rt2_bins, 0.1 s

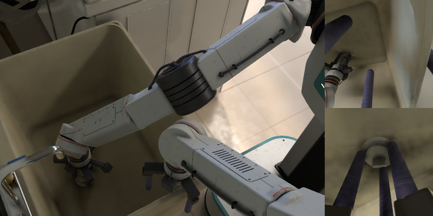R 675 -345 17, 0 0 -100, 0 100 0, 46. L 506 -92 265, 0 0 -100, 0 100 0, 116. Camera 765 198 1215, -31 -45 -83, -87 49 5

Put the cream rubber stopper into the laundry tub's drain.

0 127 128 128 128 128 128 166 128 128 128 128 128 128 0
